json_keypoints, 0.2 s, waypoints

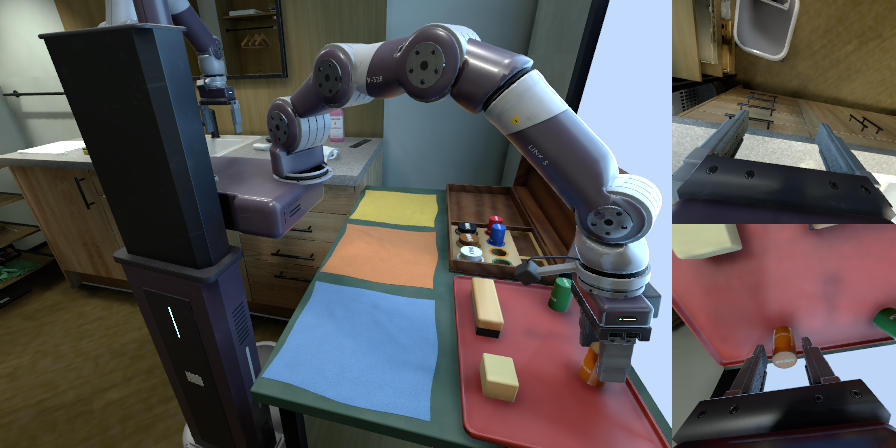R -120 -726 54, 2 -21 -98, 100 10 0, 49. L 306 214 256, -1 1 -100, -10 100 1, 94. Base. Camera -540 -509 431, 82 34 -45, 36 -93 -4
{"right": {"points": [-122.1, -700.7, 170.8, -154.3, -729.1, 53.6, -85.4, -722.5, 53.5]}, "left": {"points": [306.8, 213.0, 376.0, 300.3, 270.4, 256.4, 311.3, 157.1, 255.5]}, "base": [0.0, 0.0, 0.000]}

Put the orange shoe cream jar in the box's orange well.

{"right": {"points": [-121.9, -699.6, 170.4, -151.5, -728.7, 53.3, -87.6, -722.5, 53.2]}, "left": {"points": [306.7, 212.9, 376.0, 300.2, 270.4, 256.4, 311.2, 157.0, 255.6]}, "base": [0.0, -0.2, 0.000]}
